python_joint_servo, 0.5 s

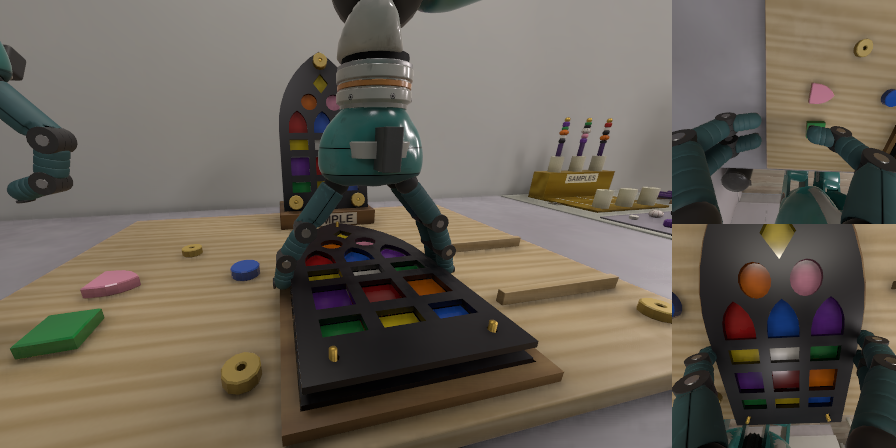R joints 119 43 -91 109 -84 74 -16, 425 -12 859, 2 0 -100, 27 -96 0, 126, tips 0 -82 142, 12 83 142, -12 83 142. L joints 134 99 -108 131 -76 78 -20, 376 299 934, -1 0 -100, 27 -96 0, 44, tips 0 31 129, 12 -30 131, -12 -30 130. Torso joints 410. Base. Camera 193 5 982, 95 5 -31, 6 -100 0
right.servo_j([2.081, 0.749, -1.594, 1.899, -1.472, 1.284, -0.274])
right.gripper.move(0.126)
right.move_thumb(0.000, -0.082, 0.142)
right.move_index(0.012, 0.083, 0.142)
right.move_middle(-0.012, 0.083, 0.142)
left.servo_j([2.344, 1.729, -1.890, 2.288, -1.326, 1.359, -0.350])
left.gripper.move(0.044)
left.move_thumb(0.000, 0.031, 0.129)
left.move_index(0.012, -0.030, 0.131)
left.move_middle(-0.012, -0.030, 0.130)
torso.move(0.410)
base.move(0.000, 0.000, 0.000)

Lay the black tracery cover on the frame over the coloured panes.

right.servo_j([2.077, 0.748, -1.596, 1.897, -1.476, 1.282, -0.275])
right.move_thumb(0.000, -0.083, 0.142)
right.move_index(0.012, 0.083, 0.143)
right.move_middle(-0.012, 0.083, 0.143)
left.servo_j([2.315, 1.673, -1.897, 2.260, -1.343, 1.318, -0.236])
left.gripper.move(0.033)
left.move_thumb(0.000, 0.025, 0.129)
left.move_index(0.012, -0.024, 0.130)
left.move_middle(-0.012, -0.025, 0.130)
